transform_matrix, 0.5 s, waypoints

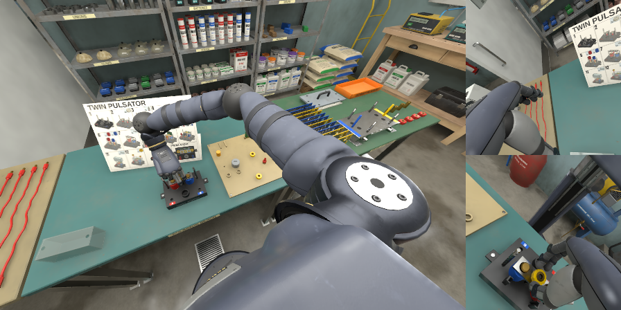R 486 -84 88, 1 -1 -100, -100 8 -1, 25, tips 20 28 124, 24 64 124, 6 71 126, -10 43 56, -22 42 51. L 573 265 348, 0 0 -100, -100 0 0, 96, tips 15 12 123, 21 -106 124, 4 -106 125, -13 -107 122, -28 -104 102. Base. Head -39 51. Camera 109 -47 606, 49 -40 -78, -63 -78 0
right matrix: -0.081 -0.997 0.005 0.486 -0.997 0.081 -0.007 -0.084 0.006 -0.006 -1.000 0.088; gripper: 0.025; thumb: 0.020 0.028 0.124; index: 0.024 0.064 0.124; middle: 0.006 0.071 0.126; ring: -0.010 0.043 0.056; little: -0.022 0.042 0.051
left matrix: 0.000 -1.000 0.000 0.573 -1.000 0.000 -0.001 0.265 0.001 0.000 -1.000 0.348; gripper: 0.096; thumb: 0.015 0.012 0.123; index: 0.021 -0.106 0.124; middle: 0.004 -0.106 0.125; ring: -0.013 -0.107 0.122; little: -0.028 -0.104 0.102
base: 0.000 0.000 0.000
head: -0.678 0.890

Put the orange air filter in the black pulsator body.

right matrix: 0.048 -0.999 0.005 0.488 -0.999 -0.048 -0.006 -0.092 0.006 -0.005 -1.000 0.126; gripper: 0.026; thumb: 0.019 0.027 0.124; index: 0.024 0.067 0.124; middle: 0.006 0.070 0.125; ring: -0.010 0.042 0.058; little: -0.022 0.041 0.052
left matrix: 0.000 -1.000 0.000 0.574 -1.000 0.000 0.000 0.265 0.000 0.000 -1.000 0.348
base: 0.000 0.000 -0.001
head: -0.675 0.889
